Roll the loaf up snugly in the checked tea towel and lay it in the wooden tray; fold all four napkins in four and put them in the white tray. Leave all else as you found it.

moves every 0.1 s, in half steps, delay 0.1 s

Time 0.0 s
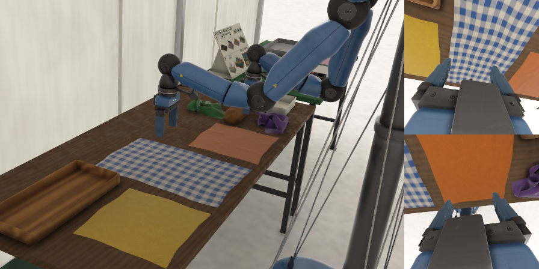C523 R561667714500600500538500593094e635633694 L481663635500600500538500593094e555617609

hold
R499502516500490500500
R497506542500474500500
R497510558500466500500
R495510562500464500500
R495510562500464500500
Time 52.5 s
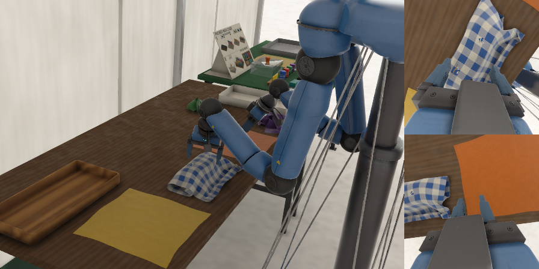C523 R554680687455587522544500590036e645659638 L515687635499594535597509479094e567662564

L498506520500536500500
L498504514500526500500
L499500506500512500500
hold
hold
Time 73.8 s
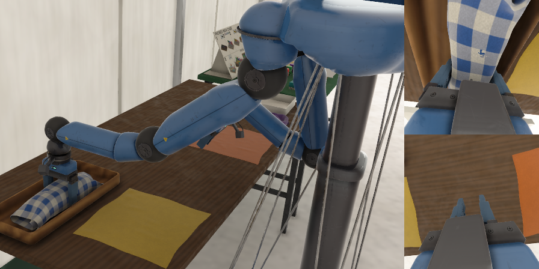C523 R514680650455587522544500590036e605659602 L405700575500600500590500457081e478633543

hold
hold
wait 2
L501500502500500500513
hold
L502500499
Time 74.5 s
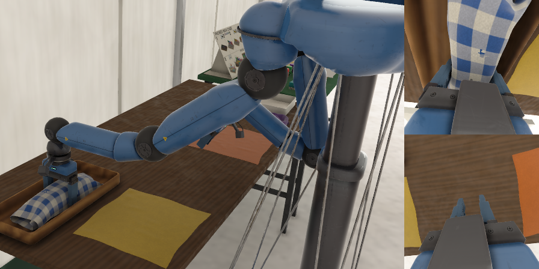C523 R514680650455587522544500590036e605659602 L405701576500600500590500457081e477633543

hold
hold
hold
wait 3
R500496500 L500496500
R500486500e500486500 L500484500e500486500
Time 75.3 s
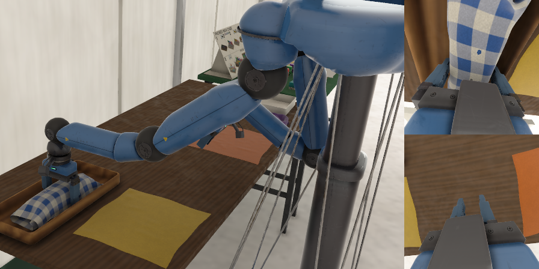C523 R514680650455587522544500590036e605659602 L405701575500600500590500457094e477633543

R500472500e502470499 L500470500e500470500
R502458499e500460500 L500458500e500460500
R502450499e497460502 L503450500e500460500
R500450500e497460502 L503450500e500460500
R500454500e498460501 L500456500e500460500
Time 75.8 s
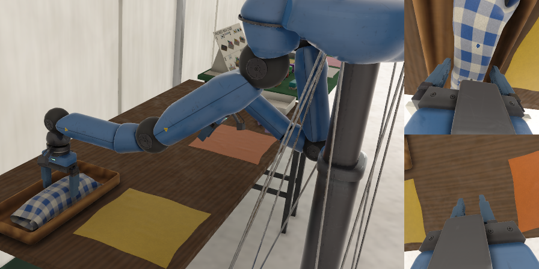C523 R514670650455587522544500590036e604650602 L405691575500600500590500457094e478623543

R500458500e500460500 L500460500e500460500
R500462500e500460500 L500462500e500460500
R500462500e500460500 L500460500e500460500
R500460500e500460500 L500458500e500460500
R500460500e500460500 L500458500e500460500
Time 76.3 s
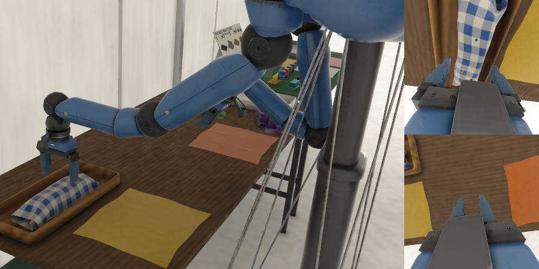C523 R514658650455587522544500590036e604639602 L405679575500600500590500457094e478612543

R500462500e502460499 L500462500e500460500
R500468500e503458498 L500468500e500460500
R500478500e505464496 L500478500e498464501
hold
hold
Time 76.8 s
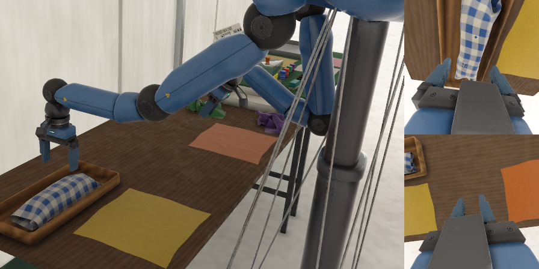C523 R514650650455587522544500590036e605629602 L405671575500600500590500457094e477603543

L500500500
hold
hold
B499501500
B493506500
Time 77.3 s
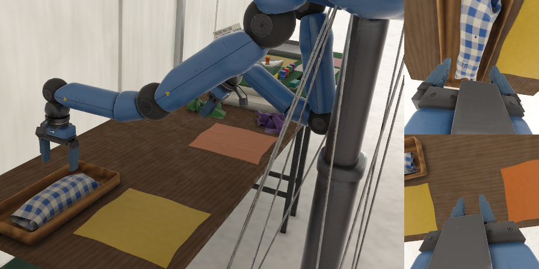C523 R514650650455587522544500590036e605630601 L405671575500600500590500457094e477603543

B483513500
B473520499
B466525499
B464527499
B466525500
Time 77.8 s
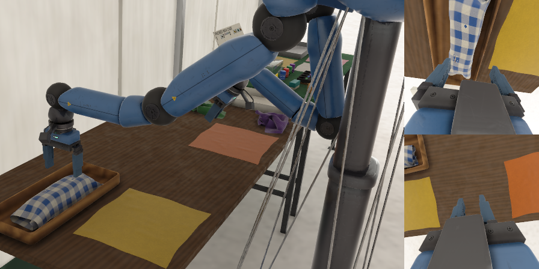C523 R522650637455587522544500590036e614630586 L413671563500600500590500457094e487603527

B472521500
B481514500
B493506499
hold
hold
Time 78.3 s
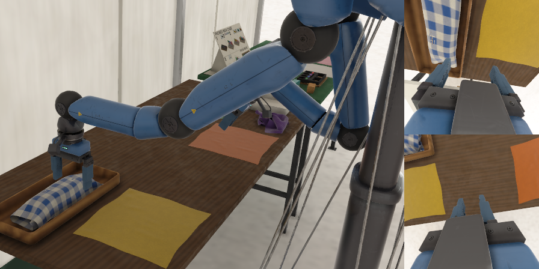C523 R530650624455586523544500590036e620630576 L420671550500600500590501457094e492603518

hold
R503498498
hold
hold
hold
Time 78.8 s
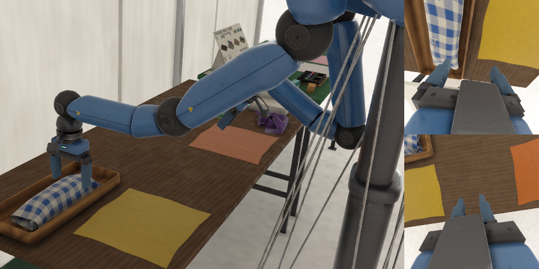C523 R529650625455587522544500590036e620630576 L420671551500600500590500457094e492603518

hold
hold
R494516482500492500500 L523502487504490499494
R489532460500484500500 L548500470509482498489
R489536453500480500500 L559504462510480497500
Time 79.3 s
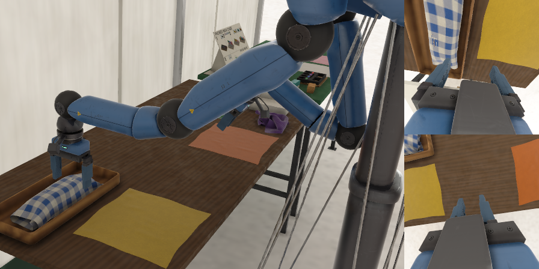C523 R528653623455587520541500591036e622629577 L423672549500600502592501461094e498610514

R489534453500480500500 L557504463510478497483
R487538454500480500500 L557508466512478496500
R485538458499480498500 L555510470512480496494
R485538458499480498500 L555512470509480495500
R485538458500480500500 L555514470509478495495
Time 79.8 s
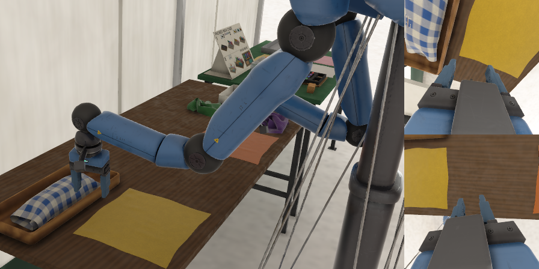C523 R524663610452587511523500597036e627628580 L439673540501599513598502480071e515623504

R489536456500480500500 L557514469510478497500
R489536456500482500500 L557512469510480497495
R489536456499482498500 L555514470512480499500
R487536457499480498500 L554518471513482500494
R487536457500480500500 L555520473511482501500
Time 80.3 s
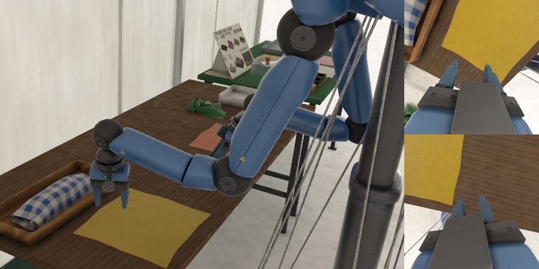C523 R521674598452588502504500600036e627628585 L454677531499597524600501501055e533631496

R487538457500480500500 L555522473511482501495
R487538457500480500500 L555526473511482501500
R489536456499480498500 L555530473511482501495
R489536456499482498500 L554532471512482503500
R487536457500482500500 L554534471512480503494
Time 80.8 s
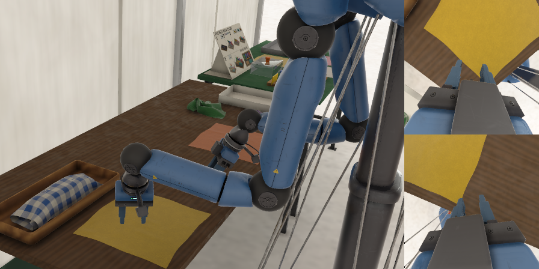C523 R517684586453588493486500599036e624629590 L469684524492594534598501518045e555634490

R487536457500480500500 L556536472511480501500
R489538456499480498500 L556538474511482501495
R489538456499480498500 L556540474511482501500
R489534460499482498500 L552538475511482501500
R493518475500490500500 L532524485507490502500
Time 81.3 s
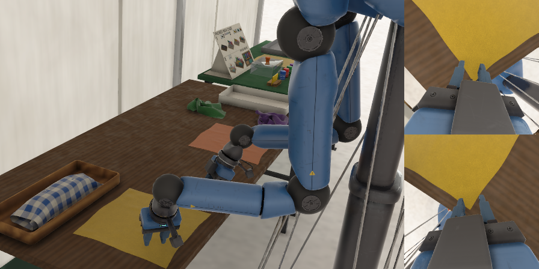C523 R514695574456588485468500595036e617631592 L485695516484589542593500536034e575631490

R498506491500496500500
R500500500
hold
hold
hold
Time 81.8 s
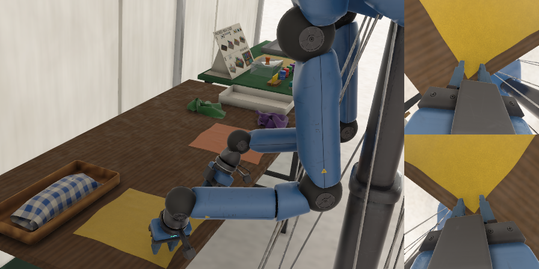C523 R513697572456588483465500593036e617631593 L487697515482588543592500539034e577631490

hold
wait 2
R502512499500500500497 L502512499500504500500
R502524499 L503524498500510500497
R502528499 L504530499500512500500
R502526499 L504528499500510500500
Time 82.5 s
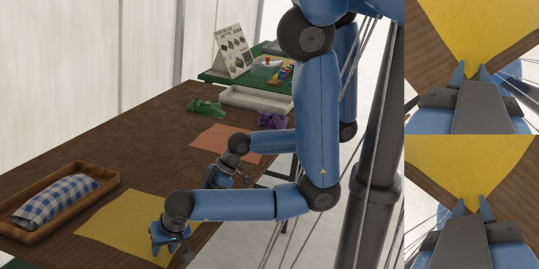C523 R513700572456588483465500594033e616631593 L488700515484588544594500534034e575631490

R502520499 L503518500
R500510500 L500510500500502500500
R500506500 L500508500
R500506500 L500506500
R500504500
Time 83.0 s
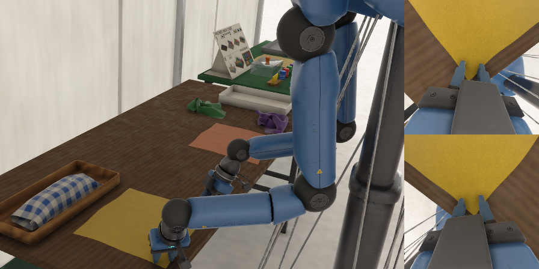C523 R513704571456588483465500594033e615631593 L488704515486588545595500530031e574632491

R501504502500500500497 L500506500
R500504500500500500490 L500506500499500498490
L500506500499500498490
L500506500500500500490
hold
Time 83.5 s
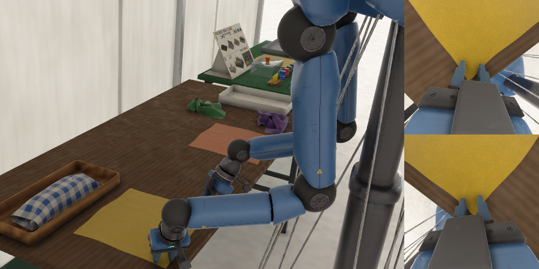C523 R513704571456588483465500593023e616631593 L488704515486588545595500530031e574632491

hold
hold
R501504502500500497490 L502506499499500498492
R501504502500500497490
R501504502500500500503 L500506500
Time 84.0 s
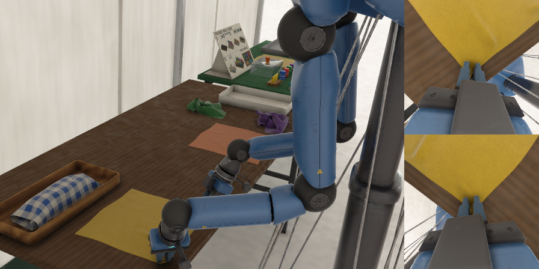C523 R513704571456588483465500593013e615632593 L488704515486588545595500530014e574632491

hold
hold
R501504502502500499492 L500506500500500500493
L500506500500500500493
L502506499497500500505
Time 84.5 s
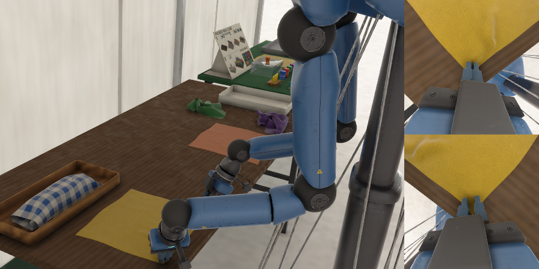C523 R514704571455588483464500593016e616631593 L488704515486588545595500530004e574632491

hold
hold
hold
hold
R501504502500500497495 L502506499500498500495
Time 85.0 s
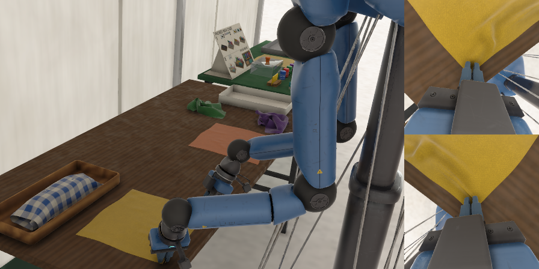C523 R513704571456588483464500593007e616631593 L488704515486588545595500530008e574632490

hold
L500506500499500498500
R500504500500500500500
hold
hold
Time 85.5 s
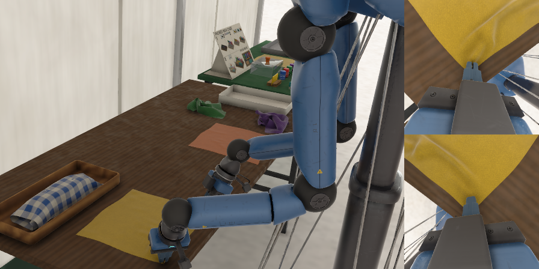C523 R513704572456588483464500593000e616632593 L488704515485588545595500530002e574632490

hold
hold
L502506499
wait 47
R500494500
R503482500500500497523
R500480500503500490500
R500484500507500482540
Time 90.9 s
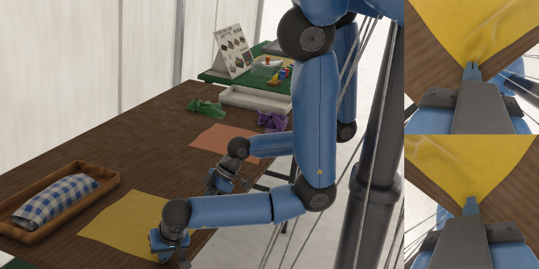C523 R514701572459590484465501593000e615632593 L488704515485588545595500530002e574632491

R497488500510500480540
R496494498508500481535
R498498497505500486500
hold
R500500500
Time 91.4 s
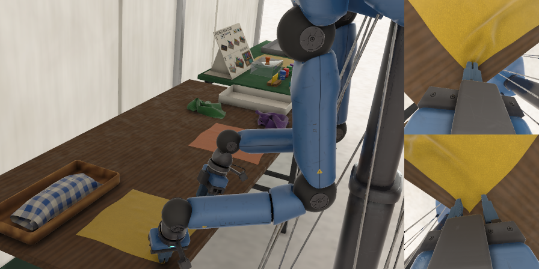C523 R513700571471595489465500594046e608633592 L488704515485588545595500530002e574632491

hold
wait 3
R497502500
hold
hold
hold
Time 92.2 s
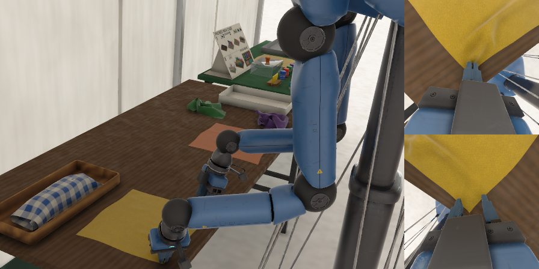C523 R513700571471595489465500594046e608633592 L488704515485588545595500530002e574632491

R497508492500504500497
R497514487500510500494
R496516485500512500500
R496516485500510500500
R497514490500506500500
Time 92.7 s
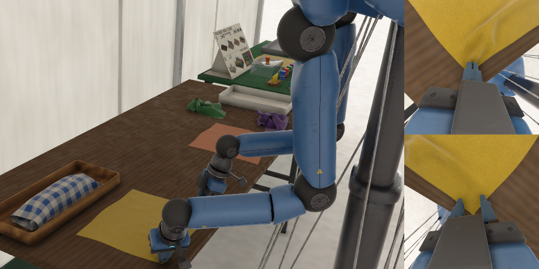C523 R513703568471595491472500596040e606633592 L488704515485588545595500530002e574632491

R498510497
R498508501
R500508500
hold
R500506500500500500490
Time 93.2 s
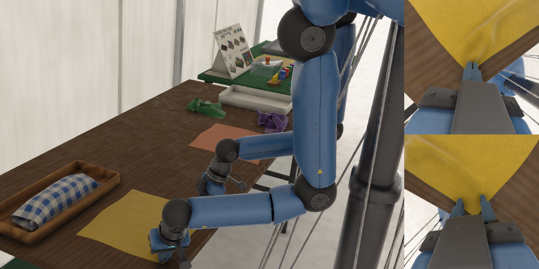C523 R512705568470595492473500596040e606633592 L488704515485588545595501530002e574632491

R502506499500500500490
R502506496499500498490
hold
R504506495500500500490
R502506493500500500490
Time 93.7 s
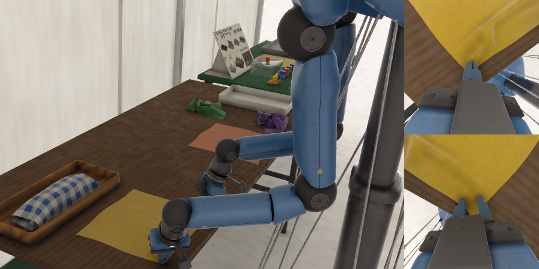C523 R512705567470595492473500596026e606633592 L488704515485588545595500530002e574632491

R502506493499500498490
R504506495499500498490
R504506495500500497492
R504506495
R502506496500500500495
